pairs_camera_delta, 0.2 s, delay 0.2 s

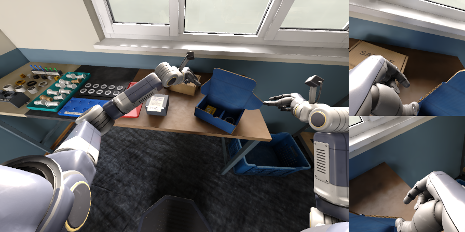R 418 -66 551, -42 -8 90, 84 -40 35, 15, tips 15 26 124, 15 69 125, 6 43 74, -10 40 66, -22 40 60. L 118 -178 646, 76 33 57, 15 75 -64, 17, tips 16 -25 125, 14 -71 126, 7 -44 74, -10 -40 66, -22 -39 59. Base. Head 10 50. Camera 578, 0 -64 -77

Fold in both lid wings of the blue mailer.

R: position x=-3 y=-1 z=+2 rotation rx=+0.0 ry=+0.0 rz=-0.3 grip=-1 thumb thumb_x=+0 thumb_y=+0 thumb_z=+0 index index_x=+0 index_y=+0 index_z=+0 middle middle_x=+0 middle_y=+0 middle_z=+0 ring ring_x=+0 ring_y=+0 ring_z=+0 little little_x=+0 little_y=+0 little_z=+0 | L: position x=+4 y=+1 z=+3 rotation rx=+0.3 ry=-0.1 rz=-0.1 grip=+1 thumb thumb_x=+0 thumb_y=+0 thumb_z=+0 index index_x=+0 index_y=+0 index_z=+0 middle middle_x=+0 middle_y=+0 middle_z=+0 ring ring_x=+0 ring_y=+0 ring_z=+0 little little_x=+0 little_y=+0 little_z=+0 | base forward=+0 left=+0 turn_left=+0.0 | head pan=-0.1 tilt=+0.0
